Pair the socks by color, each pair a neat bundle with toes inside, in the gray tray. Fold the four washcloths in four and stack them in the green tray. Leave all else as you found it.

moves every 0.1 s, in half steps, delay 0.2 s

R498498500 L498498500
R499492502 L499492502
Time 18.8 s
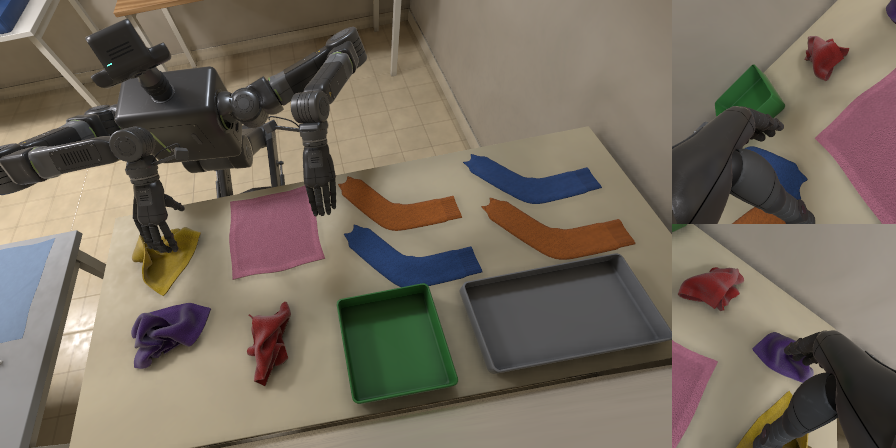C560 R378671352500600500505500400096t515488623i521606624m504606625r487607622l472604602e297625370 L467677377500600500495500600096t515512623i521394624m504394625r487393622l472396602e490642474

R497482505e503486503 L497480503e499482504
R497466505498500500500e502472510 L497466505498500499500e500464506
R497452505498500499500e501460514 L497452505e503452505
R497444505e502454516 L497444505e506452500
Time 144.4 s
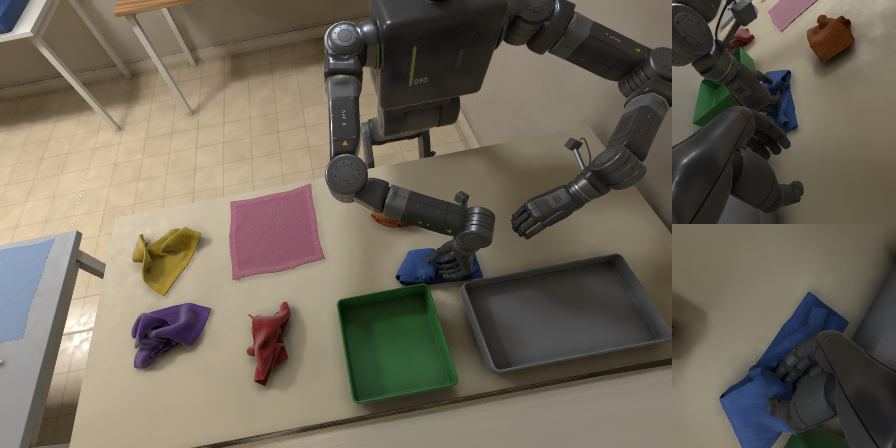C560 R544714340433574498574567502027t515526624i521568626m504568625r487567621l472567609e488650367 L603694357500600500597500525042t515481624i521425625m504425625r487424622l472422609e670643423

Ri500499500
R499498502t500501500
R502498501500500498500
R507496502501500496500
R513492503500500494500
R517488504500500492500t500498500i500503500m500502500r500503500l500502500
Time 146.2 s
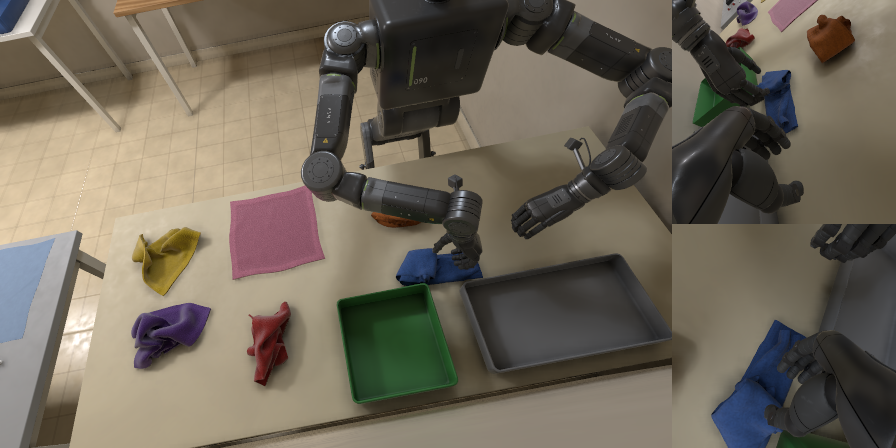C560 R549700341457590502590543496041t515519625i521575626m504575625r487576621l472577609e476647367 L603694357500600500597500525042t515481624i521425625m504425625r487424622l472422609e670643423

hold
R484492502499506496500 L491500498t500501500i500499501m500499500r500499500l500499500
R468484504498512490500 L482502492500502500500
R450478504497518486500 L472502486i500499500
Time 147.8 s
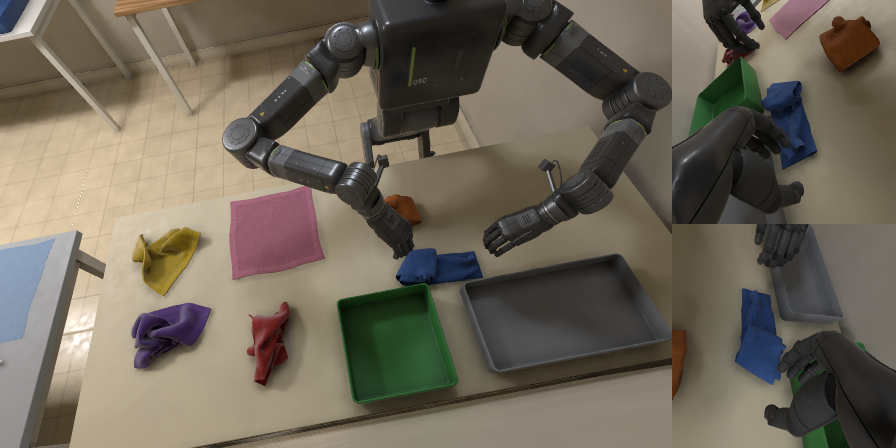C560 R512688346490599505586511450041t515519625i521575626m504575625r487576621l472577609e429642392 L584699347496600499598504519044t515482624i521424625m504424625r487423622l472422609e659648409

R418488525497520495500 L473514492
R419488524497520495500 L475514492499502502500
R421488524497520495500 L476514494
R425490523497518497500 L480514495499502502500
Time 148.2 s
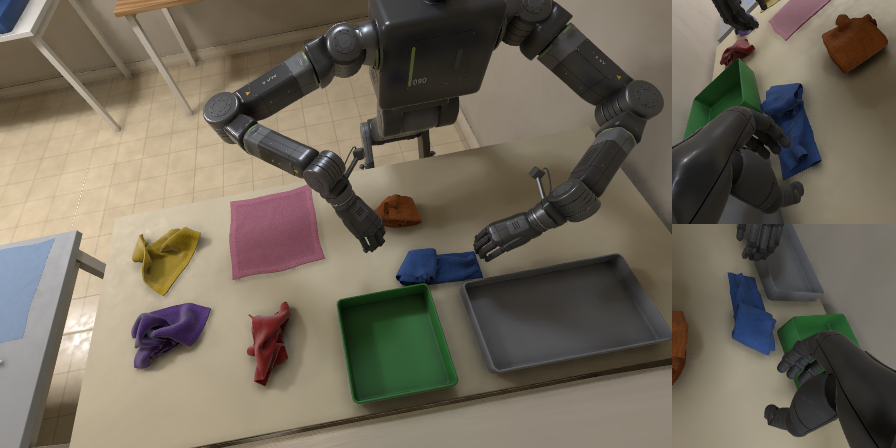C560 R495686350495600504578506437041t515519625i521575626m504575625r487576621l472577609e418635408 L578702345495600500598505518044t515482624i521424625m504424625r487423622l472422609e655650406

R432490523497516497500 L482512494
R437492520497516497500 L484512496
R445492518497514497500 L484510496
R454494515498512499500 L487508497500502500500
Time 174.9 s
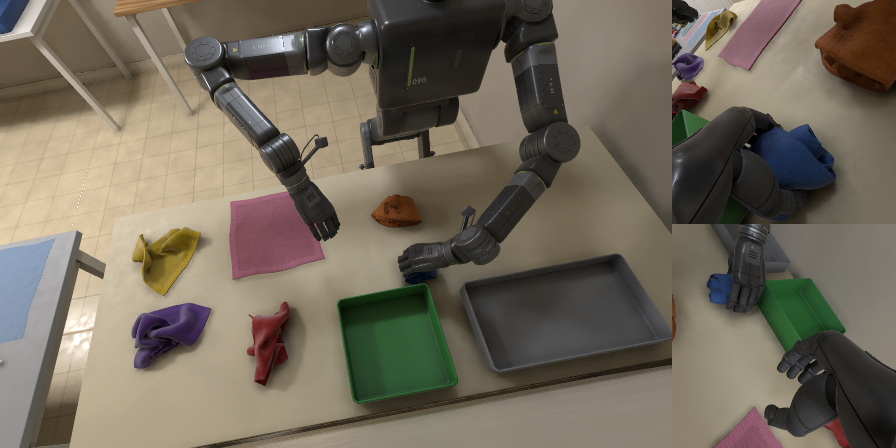C560 R472683357500600500563500423041t515519625i521575626m504575625r487576621l472577609e409617435 L535719341500600500598500479057t515489624i521417625m504417625r488417621l472416609e609659388

Lt500493499m500507500r500508500l500508500
Lt499503502m500505501r500509500l500508500
Lt499505502i500502500r500508500l500507500
Lt499504502l500505500
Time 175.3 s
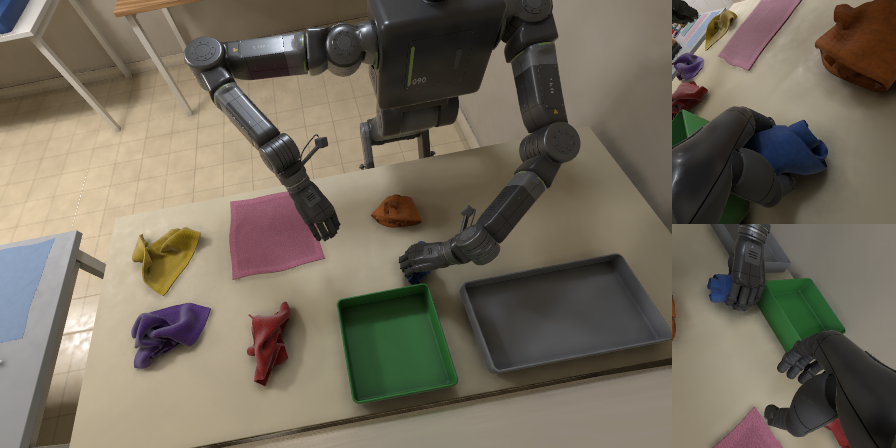C560 R472683357500600500563500423041t515519625i521575626m504575625r487576621l472577609e409617435 L535719341500600500598500479023t517465621i521430624m504425624r488424622l472423609e609659388

Lt499503501m500502500r500504500
Lt499502501i500500501l500502500
Lt500502500r500503500l500502500
hold
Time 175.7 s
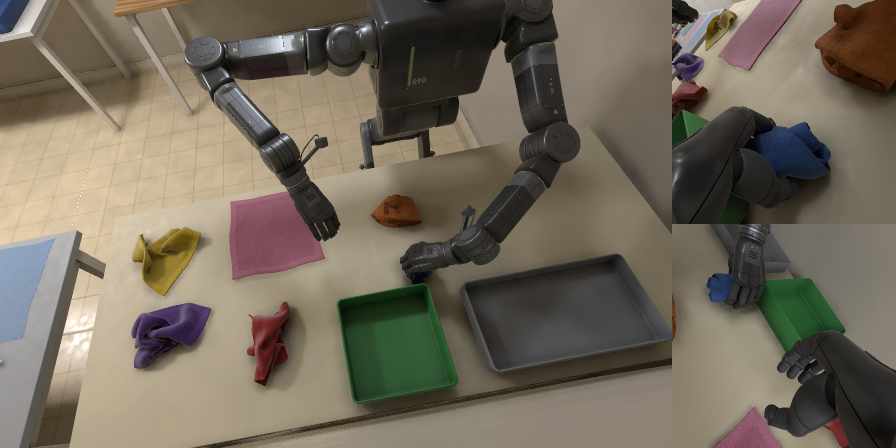C560 R472683357500600500563500423041t515519625i521575626m504575625r487576621l472577609e409617435 L535719341500600500598500479028t515473624i521431625m504429625r488432622l472431609e609659388

Ll500502500
hold
L502486501
L506462500500498500500t499500501
L508436500500494500500
L510420500500492498500
L513420501500492500500m500501501r500502500
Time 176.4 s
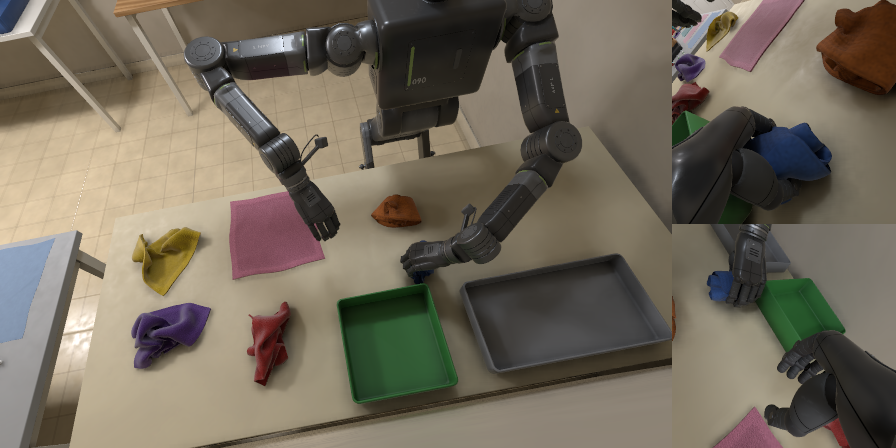C560 R472683357500600500563500423041t515519625i521575626m504575625r487576621l472577609e409617435 L535716341500600500598500479030t516475624i521430625m504430625r488434622l472433609e611658387

L515430501500490500500
L524446498500482500500t500498499i500501500l500501500e541474500
L536458495500470500500m500501500e553476505
L553466491500464500500
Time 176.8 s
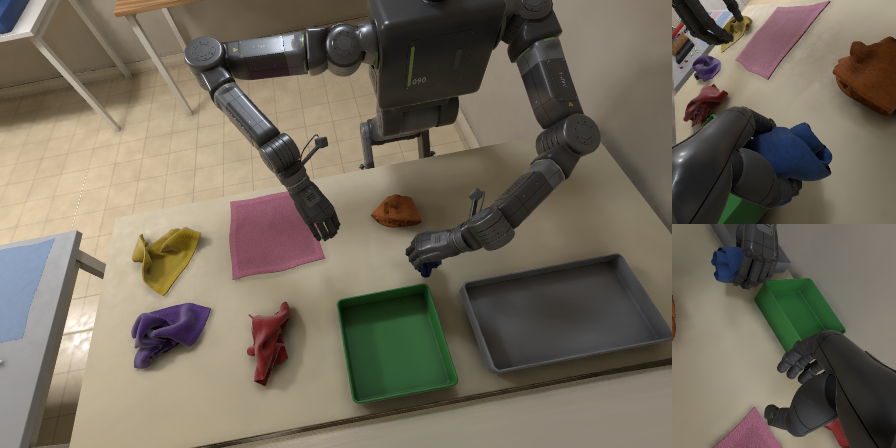C560 R472683357500600500563500423041t515519625i521575626m504575625r487576621l472577609e409617435 L537702340500600500599500485030t515475625i521430625m504430626r488435622l472433609e617652386

L567472489500462500500t500499500i500501500
L582474484500464500500
L594476481500466500500
L601478477500470500500
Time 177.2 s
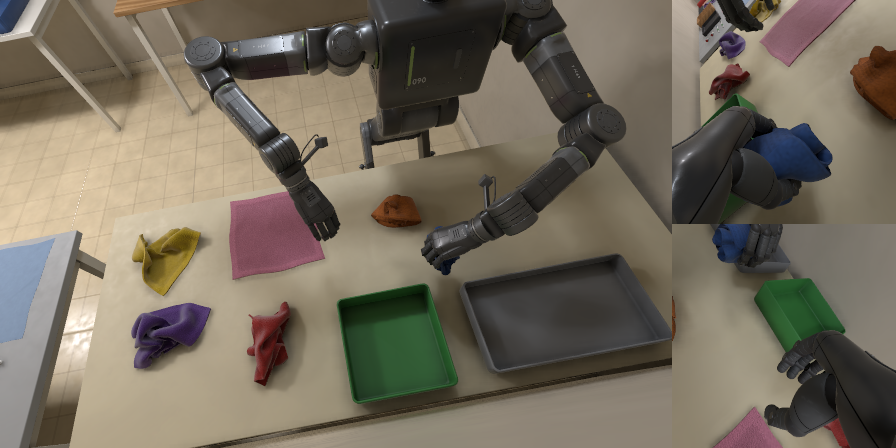C560 R472683357500600500563500423041t515519625i521575626m504575625r487576621l472577609e409617435 L545695339501600500600500504029t515474624i521431626m504431626r488435622l472434609e629648388

L604484478500470500500
L603486476500470500500r500501500e560484533
L601490475500470500500e553484532
L597492474500470500500e547488532
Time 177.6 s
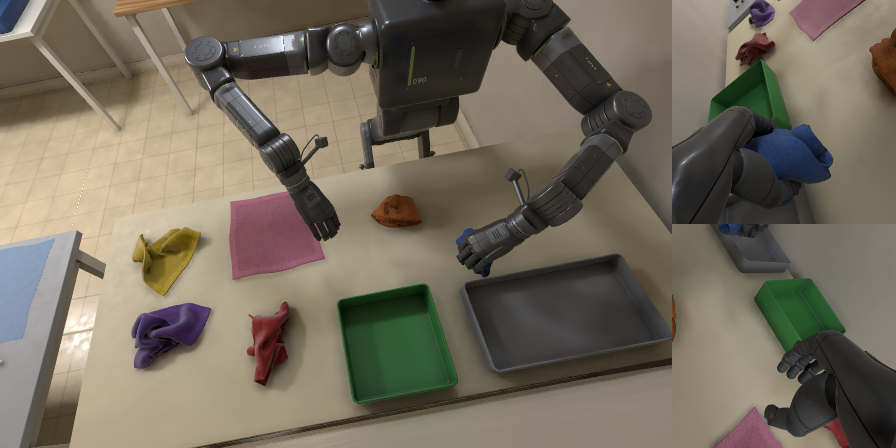C560 R472683357500600500563500423041t515519625i521575626m504575625r487576621l472577609e409617435 L566690334501600500596500530029t515474624i521431626m504431626r488436622l472434609e643646395

L593498475500470500500e538494530
L590502473500470500500e533494527
L593502469500472500500
L599504465500474500500
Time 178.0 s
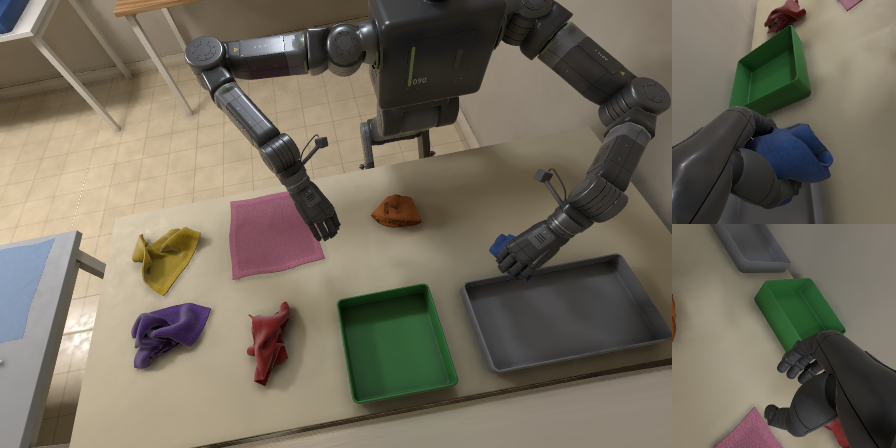C560 R472683357500600500563500423041t515519625i521575626m504575625r487576621l472577609e409617435 L586689329500600500587500549029t515474624i521431626m504431626r488436622l472434609e653644401

L600506465500474498500
L599508465500474498500
L597510466500474500500
L592510465500474500500
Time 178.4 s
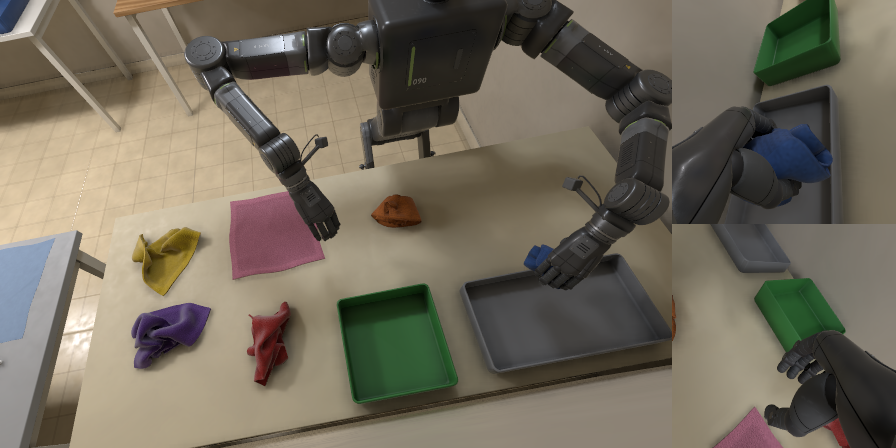C560 R472683357500600500563500423041t515519625i521575626m504575625r487576621l472577609e409617435 L605690322500600500576500565029t515474624i521431626m504431626r488436622l472434609e657643405

L586512466500472500500
L577514470498468499500e505494503
L566516475498464499500
L555518480500464498500
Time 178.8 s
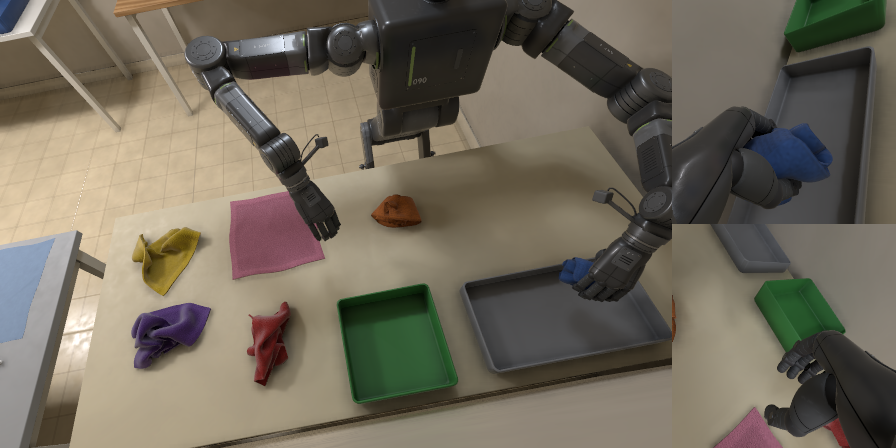C560 R472683357500600500563500423041t515519625i521575626m504575625r487576621l472577609e409617435 L624693315500600501563499578029t515474624i521431626m504431626r488436622l472434609e659643407

L542522485500468500500
L531534490500476500500
L523550492498482500500
L517560496500488500500
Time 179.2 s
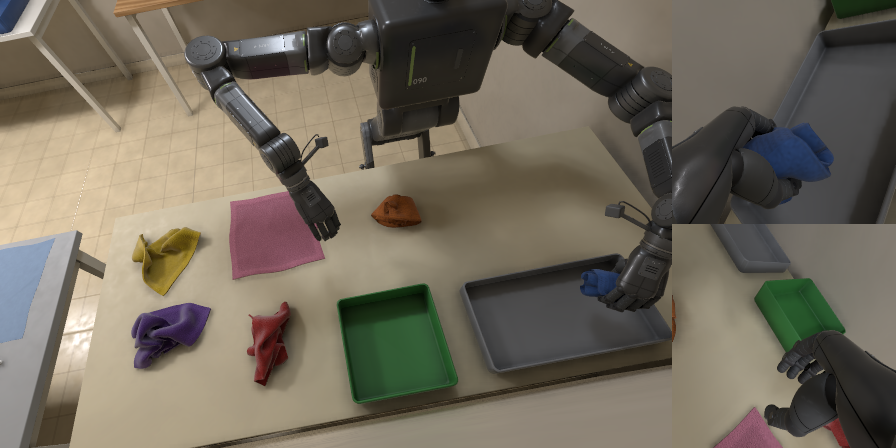C560 R472683357500600500563500423041t515519625i521575626m504575625r487576621l472577609e409617435 L635697310500600501542499591029t515474624i521431626m504431626r488436622l472434609e659643407

L514556497500492500500
L510540498500494498500
L506518500
L500504502
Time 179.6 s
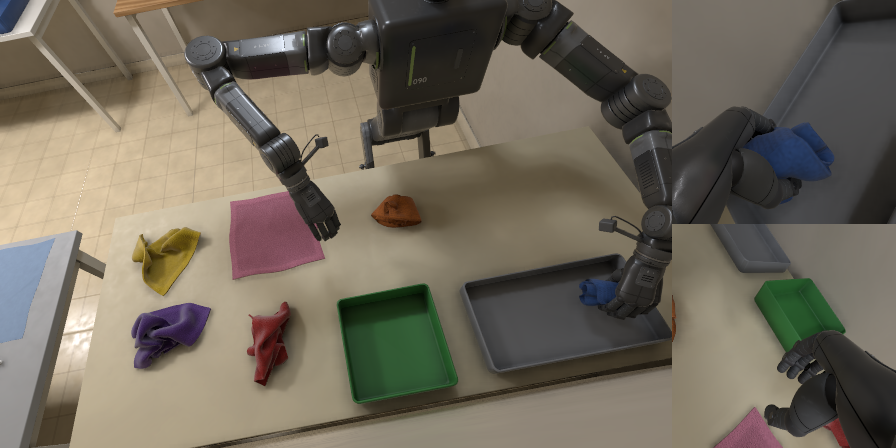C560 R472683357500600500563500423041t515519625i521575626m504575625r487576621l472577609e409617435 L639708309500600501533499594028t515474624i521431626m504431626r488436622l472434609e657648407

hold
hold
hold
hold
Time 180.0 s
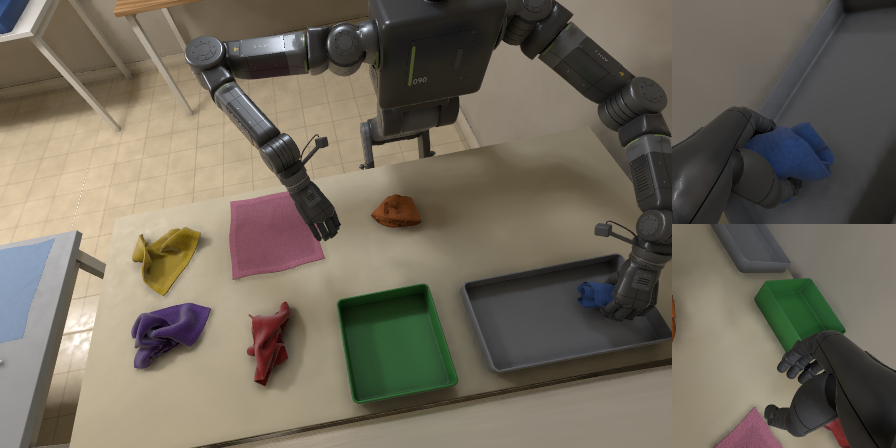C560 R472683357500600500563500423041t515519625i521575626m504575625r487576621l472577609e409617435 L639710309501600500532499595028t515474624i521431626m504431626r488436622l472434609e656649407

hold
hold
hold
hold
hold
hold
hold
hold
hold
L500498500
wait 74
L500504502
L500510502
L500516502
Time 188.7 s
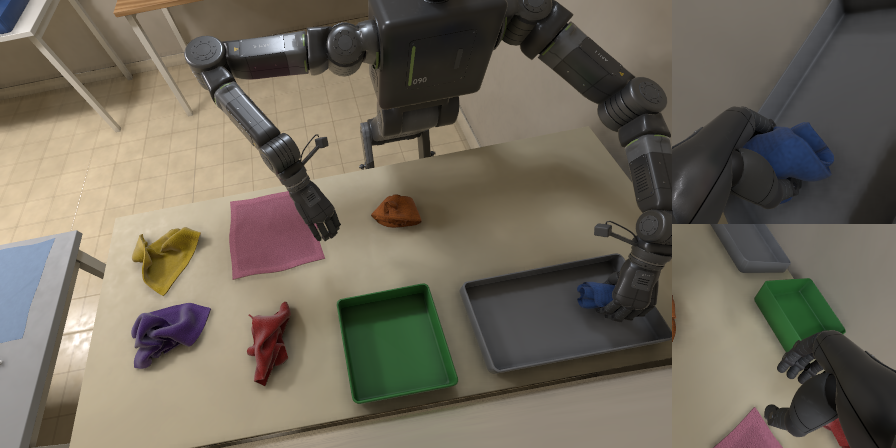C560 R472683357500600500563500423041t515519625i521575626m504575625r487576621l472577609e409617435 L639710309501600500532499595028t515474624i521431626m504431626r488436622l472434609e656649407

L500518502
L500520502
L502520501
L502516501
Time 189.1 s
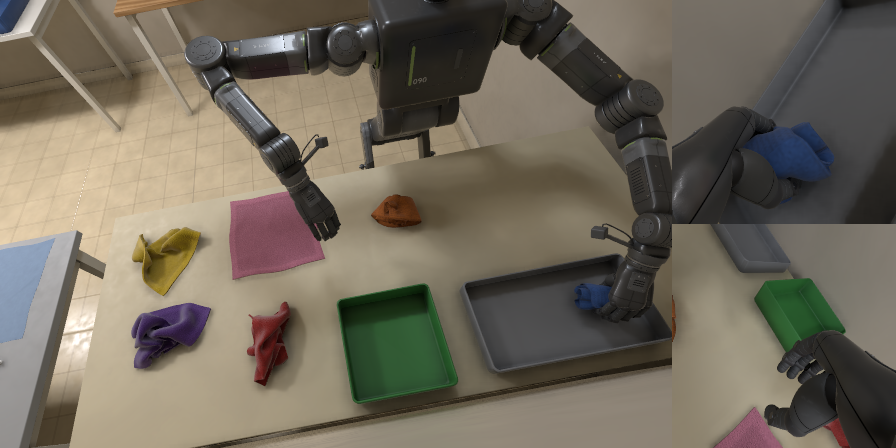C560 R472683357500600500563500423041t515519625i521575626m504575625r487576621l472577609e409617435 L639714309501600500532499595028t515474624i521431626m504431626r488436622l472434609e655650406

L500512502
L500506502
hold
hold
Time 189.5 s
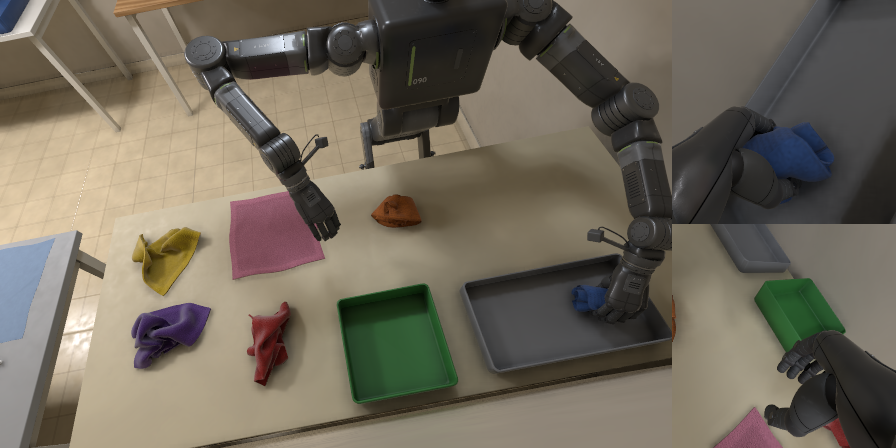C560 R472683357500600500563500423041t515519625i521575626m504575625r487576621l472577609e409617435 L639717309501600501532499595028t515474624i521431626m504431626r488436622l472434609e654652406

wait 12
Lt499510501i500490501m500490501r499489502l499490501
Lt500527500i500472500m500474501r499473502l499474498
Lt500535498i500466497m500468500r500460498l500464492
Lt500531495i500472495m500471496r501471497l501472491
Lt500518496i500485496m500483496r501484497l501485493
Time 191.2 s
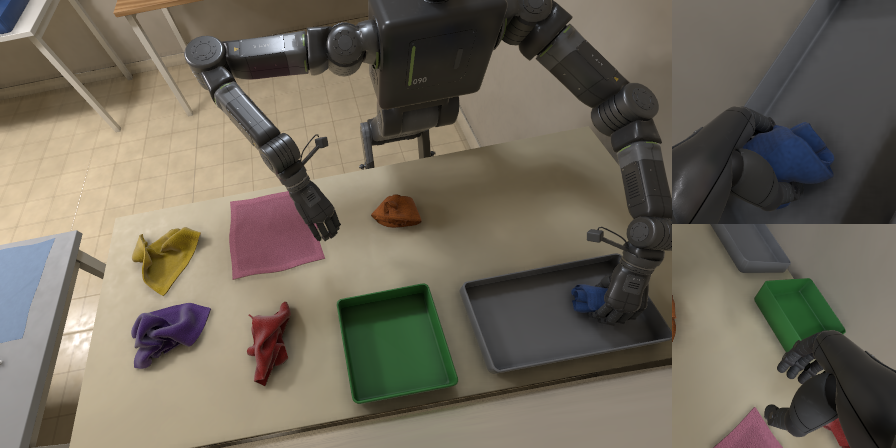C560 R472683357500600500563500423041t515519625i521575626m504575625r487576621l472577609e409617435 L639718309501600500532499595041t515480625i521425626m504425626r487429624l471428610e654652406

Lr500491497l500494496
Ll500497498
Lm500499500
hold
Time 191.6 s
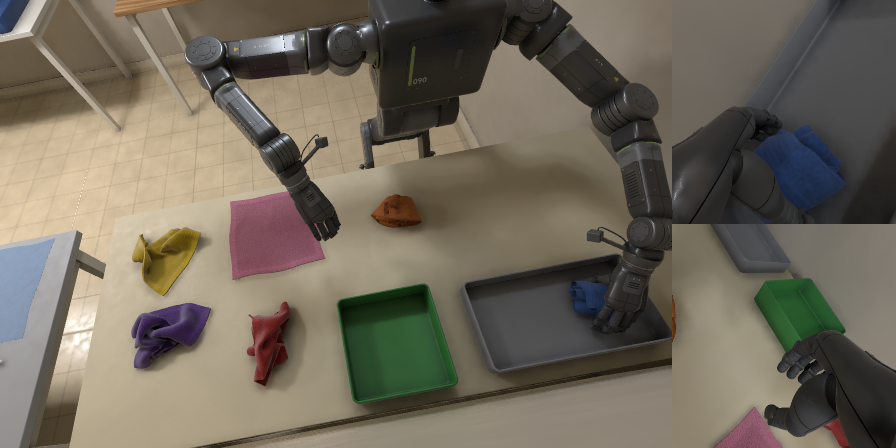C560 R472683357500600500563500423041t515519625i521575626m504575625r487576621l472577609e409617435 L639718309501600500532499595096t515516621i521390622m504390623r488392621l472395602e654652406

hold
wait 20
L502492501
L502484501
L502472500
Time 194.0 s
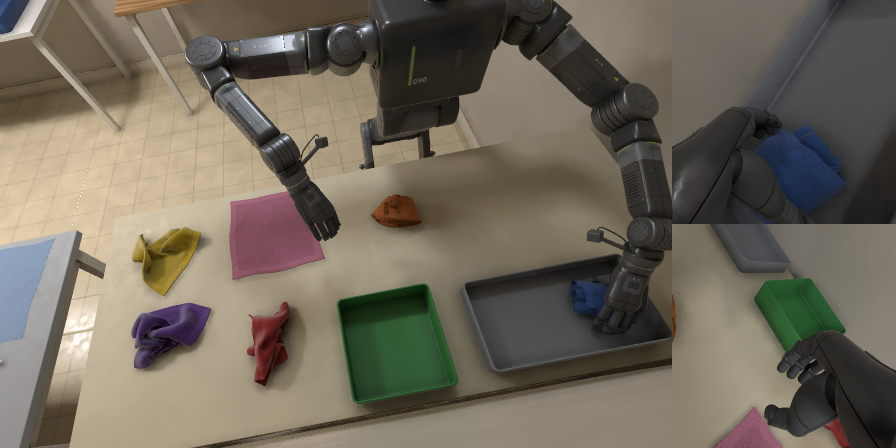C560 R472683357500600500563500423041t515519625i521575626m504575625r487576621l472577609e409617435 L639718309501600500532499595096t515517621i521390622m504389623r487389619l472391599e654652406

L500464500e513480501
L500458502e515476502
L501456504500500502500t500502499i500498499m500498499r500498499l500498499e515478502
L499454502500502502500t500506496i500494496m500494496r500494496l500495496
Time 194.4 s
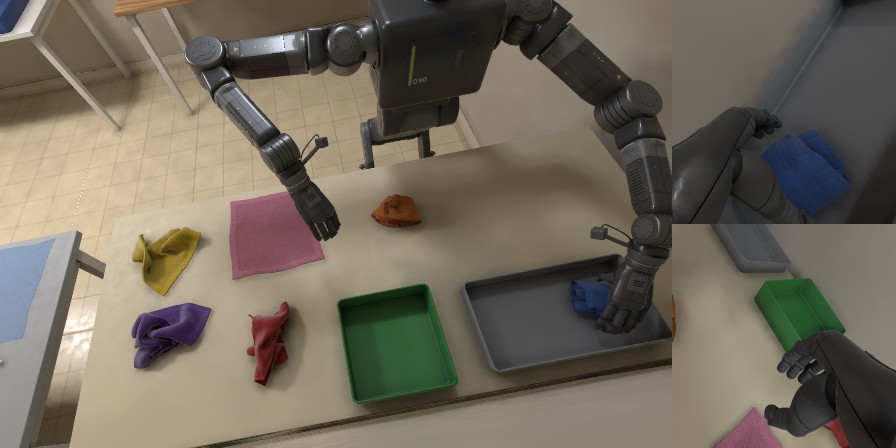C560 R472683357500600500563500423041t515519625i521575626m504575625r487576621l472577609e409617435 L639713309501600500532499595096t515517621i521390622m504389623r487389619l472391599e655650406

L499456504500506500500
L490454511498508500500
L482454519500510502500
L477452522500512502500
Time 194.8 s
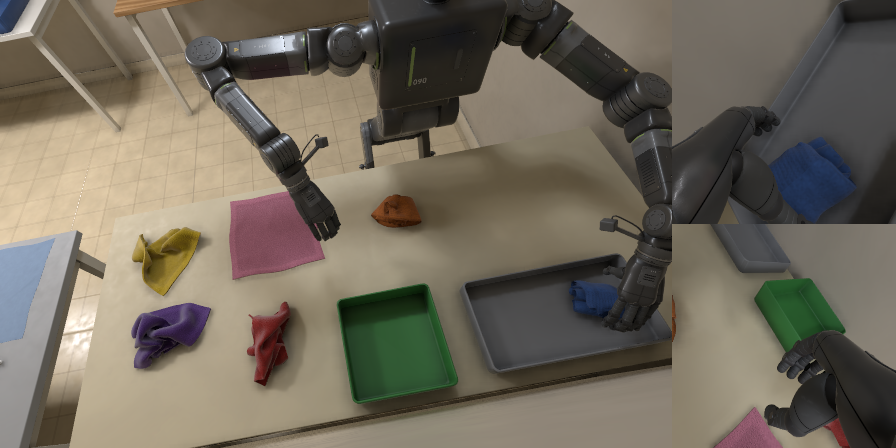C560 R472683357500600500563500423041t515519625i521575626m504575625r487576621l472577609e409617435 L639704309500600500533500594096t515521618i521386619m504385620r487384616l472388597e658646407

L473454525500512502500
L477462522500510500500
L482472519500506500500
L490482511
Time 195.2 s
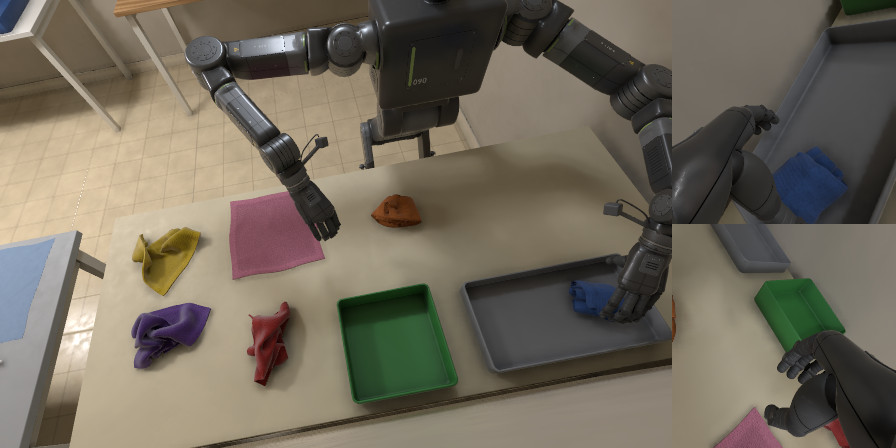C560 R472683357500600500563500423041t515519625i521575626m504575625r487576621l472577609e409617435 L635695313500600500541500591096t515522617i521384618m504383619r487383615l472387596e662643410

L497492505500502502500
hold
hold
hold
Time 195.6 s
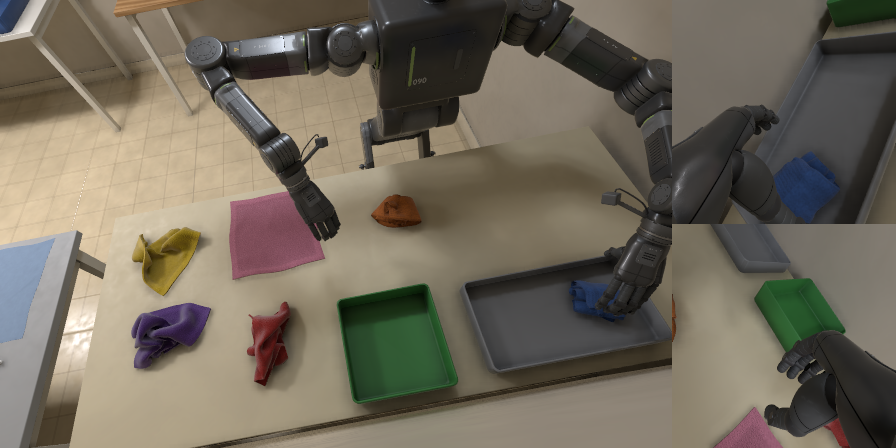C560 R472683357500600500563500423041t515519625i521575626m504575625r487576621l472577609e409617435 L632692315500600500543500590096t515522617i521384618m504383619r487383615l472387596e663641411

L484498510500506500500t500501500i500499500m500499500l500498498
L468498520500512500500
L454496530500516500500
L445496536500520500500e506498509
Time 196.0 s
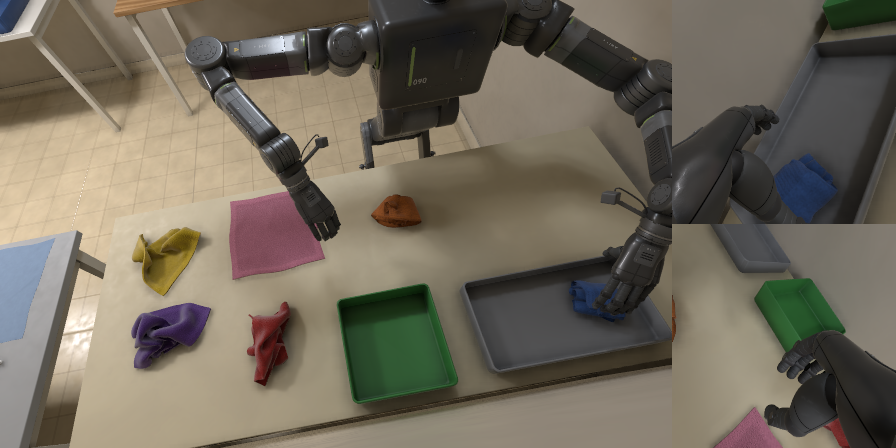C560 R472683357500600500563500423041t515519625i521575626m504575625r487576621l472577609e409617435 L630692316499600500546500589096t515523617i521383618m504383619r487383615l472388596e663642411

L436496541500524500500e506496509
L431494544500526500500
L425494547500526500500
L420494551500528500500
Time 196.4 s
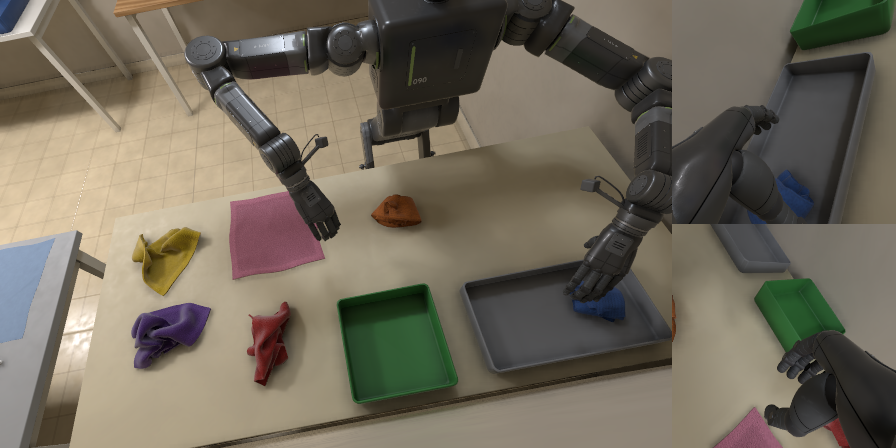C560 R472683357500600500563500423041t515519625i521575626m504575625r487576621l472577609e409617435 L618691324500600500558500581096t515523617i521383618m504383619r487383615l472388597e664641413

L417496554500532500500
L415496554500532500500
L413496557500532500500
L413494557500532500500e485502483
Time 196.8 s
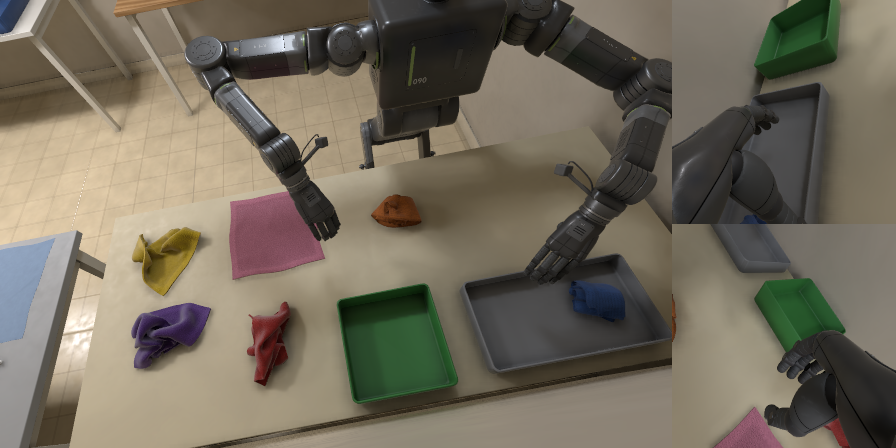C560 R472683357500600500563500423041t515519625i521575626m504575625r487576621l472577609e409617435 L602690334500600500574500568096t515523617i521383618m504383619r487383615l472388597e664642413

L415496556500534502500e483500480
L417496554500534502500
L421498555500532500500
L421498557502530500500
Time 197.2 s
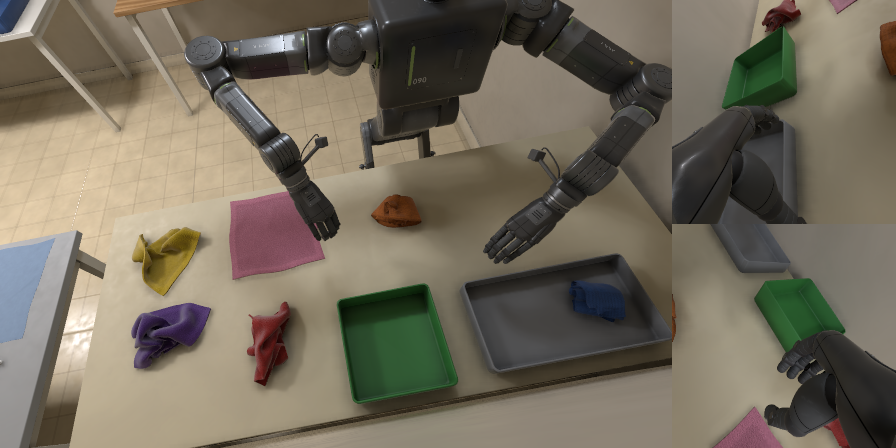C560 R472683357500600500563500423041t515519625i521575626m504575625r487576621l472577609e409617435 L586689343500600499586500552096t515523617i521383618m504383619r487383615l472388597e661643410

L419500557500528500500
L416502560500526502500
L414506567500524502500
L410510570500522500500
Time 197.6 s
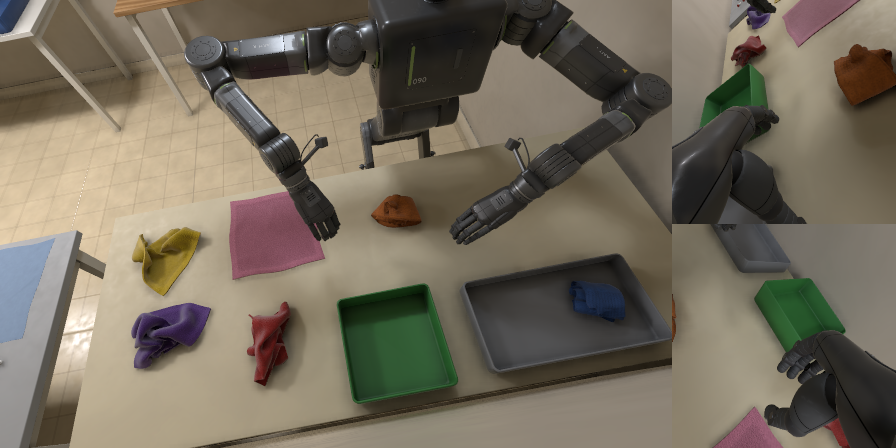C560 R472683357500600500563500423041t515519625i521575626m504575625r487576621l472577609e409617435 L567690356500600499595500530096t515523617i521383618m504383619r487383615l472388597e656645405

L409512572500524500500
L409512572500524500500e441514463
L412516569500526502500e438516466
L416518566500526502500
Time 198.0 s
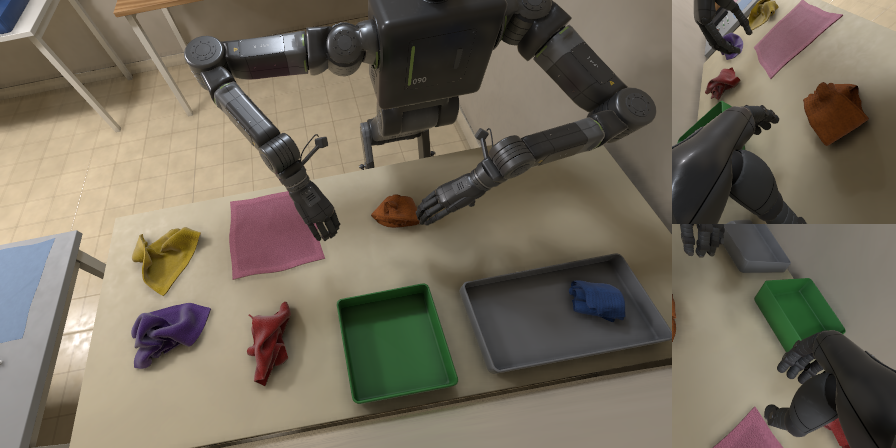C560 R472683357500600500563500423041t515519625i521575626m504575625r487576621l472577609e409617435 L549692370500600500599500514096t515523617i521383618m504383619r487383615l472388597e647649399

L426520560500528502500
L436522551500530500500
L450524539500534500500
L462526530500534500500
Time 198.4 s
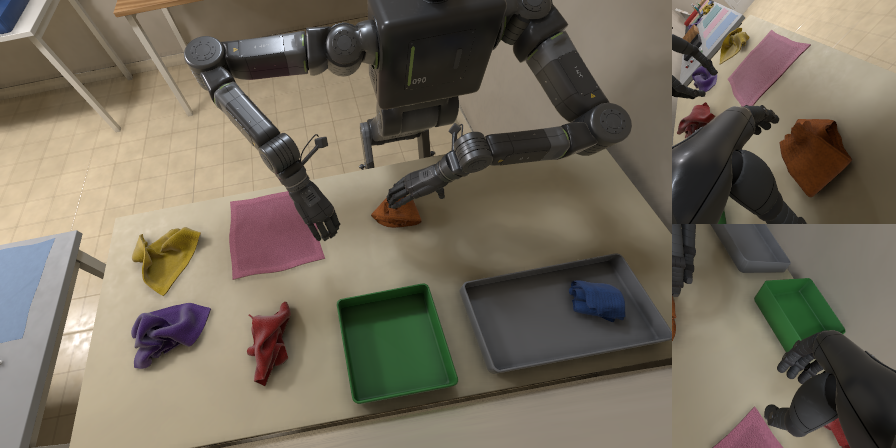C560 R472683357500600500563500423041t515519625i521575626m504575625r487576621l472577609e409617435 L532696382500600500600500495096t515523617i521383618m504383619r487383615l472388597e634652392

L478534520500526502500
L488546511500518502500
L495562505500510500500
L497574503500506500500
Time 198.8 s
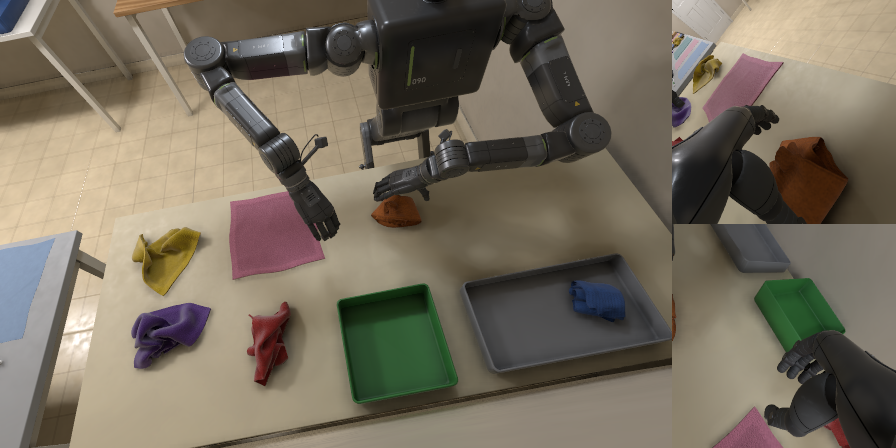C560 R472683357500600500563500423041t515519625i521575626m504575625r487576621l472577609e409617435 L525702388500600500597500474096t515523617i521383618m504383619r487383615l472388597e625655390

L499572502
L499558502500502500500
L500534502
hold
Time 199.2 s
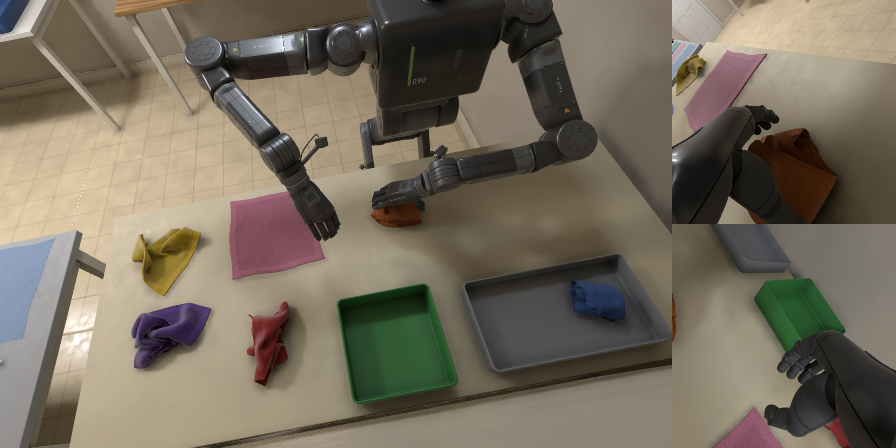C560 R472683357500600500563500423041t515519625i521575626m504575625r487576621l472577609e409617435 L524716388500600500596500471096t515523617i521383618m504383619r487383615l472388597e622662393

hold
hold
Lt500498501i500503502m500503502r500503502l499500500
L502498500t500496502m500502501
Lt500489504i500507503m500504501r500507504l499504503
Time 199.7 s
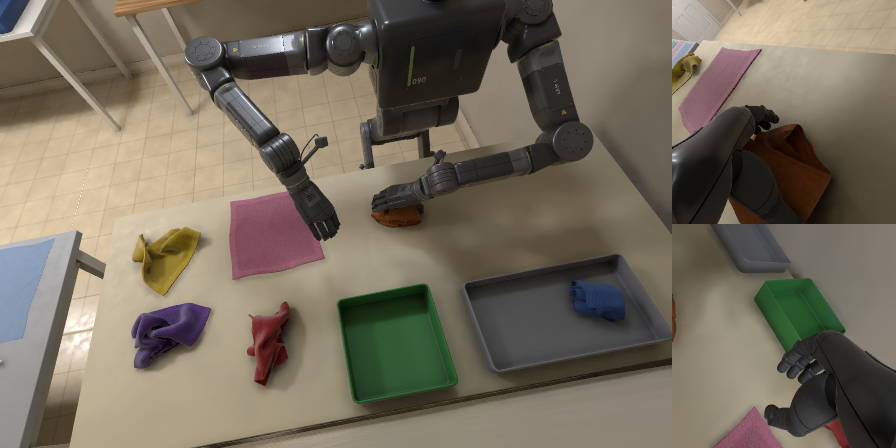C560 R472683357500600500563500423041t515519625i521575626m504575625r487576621l472577609e409617435 L524719389500600500595500470096t515523617i521383618m504383619r487383615l472388597e622664394

Lt500498500i500503501m500502500r500502501l500501500
L502498500t500497501i500504502m500502501r500505503l500503502
Lt500494502i500504502m500503501
Lt500488503i500507502m500504501
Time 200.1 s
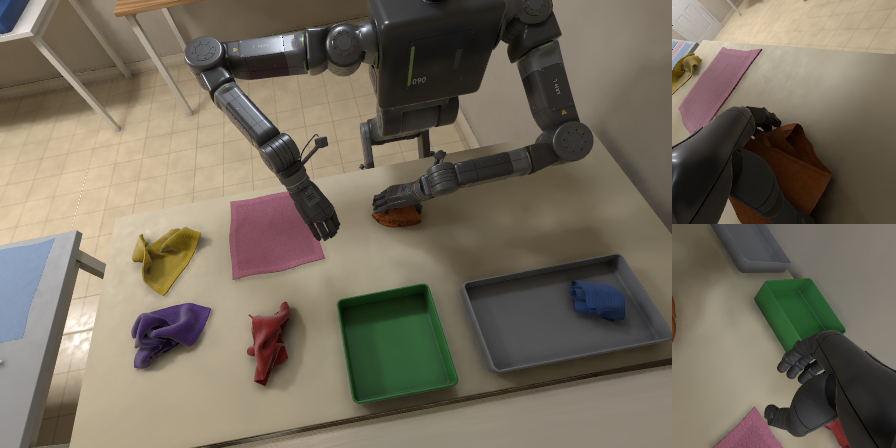C560 R472683357500600500563500423041t515519625i521575626m504575625r487576621l472577609e409617435 L524719389500600500595500470096t515517619i521389621m504386621r487388619l472393601e622664394

Lt501478504i500513503m500508502r500503501l499501500
Lt501476503i500513503m500509502r500503501
Lt501479503i500513505m500510504r500505501l500502501
Lt500485502i500512504m500511503r500507500l500502501
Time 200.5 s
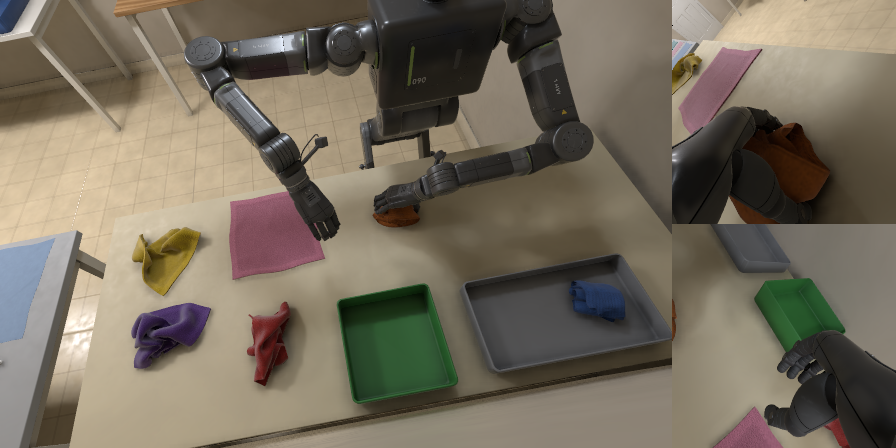C560 R472683357500600500563500423041t515519625i521575626m504575625r487576621l472577609e409617435 L524719388500600500595500470088t515500624i521400624m504393623r487392621l472397603e622664394

Lt500489500i500514500m500515501r500511500l500505503
Lt500499500i500508498m500509500r500514500l500508504
Lt500505500i500501498r500509500l500506502
Lt500514500i500491499m500496500r500500501l499500500
